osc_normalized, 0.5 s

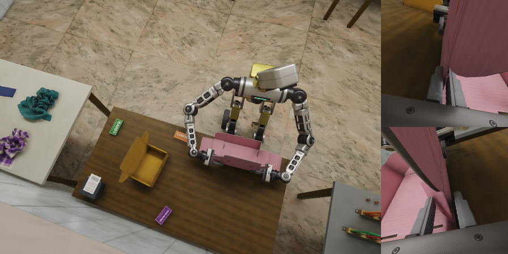R 513 -154 820, 3 96 -26, 100 -4 -6, 31. L 526 46 825, -7 -97 -25, -100 7 0, 6. Base. Camera 843 -202 2440, -31 -13 -94, -22 97 -6

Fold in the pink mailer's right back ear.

[0.016, 0.031, 0.001, -0.003, 0.005, -0.004, 0.64, 0.000, 0.000, 0.000, 0.000, 0.000, 0.000, 0.93, 0.000, 0.000, 0.000]
